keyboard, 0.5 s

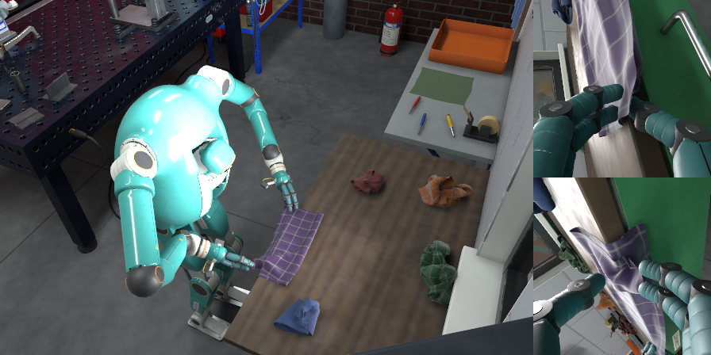R -118 1279 892, 88 47 -8, -38 79 48, 31, tips 0 -25 146, 12 24 147, -12 23 147. L 40 1287 1146, 31 42 -85, -15 91 40, 0, tips 0 9 144, 12 -7 146, -12 -9 146. Base. Camera 2078, -3 70 71, 100 4 0

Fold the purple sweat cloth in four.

R> a24 r5 s10 i3 e1 j1 z3 middle 0 1 0
